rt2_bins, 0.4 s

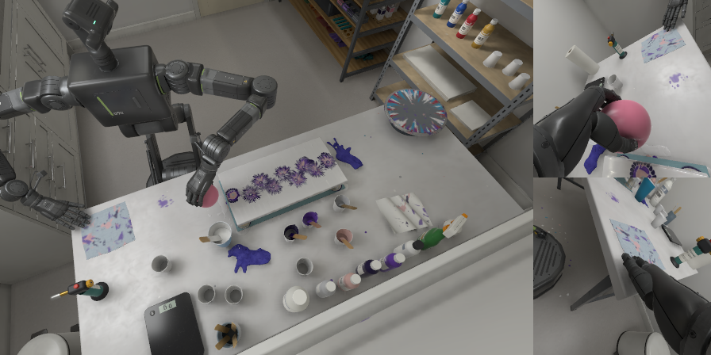R 338 -366 -14, 3 2 -100, 51 86 4, 29, tips 56 104 74, 26 143 97, 4 153 102, -17 145 98, -40 123 85. L 434 233 181, 1 0 -100, -60 80 -1, 72, tips 16 -2 124, 21 -88 126, 4 -89 125, -12 -85 122, -28 -85 109. Base. Camera 890 395 1097, -46 9 -89, 19 98 0

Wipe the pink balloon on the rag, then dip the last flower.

0 128 128 128 128 128 128 217 128 128 128 128 128 128 129 128 128 128 128 128 128 128 128 121 192 140 128 128 169 104 128 128 128 128 128 128 128 128 128 128 128 128 128 128 128 128 128 128
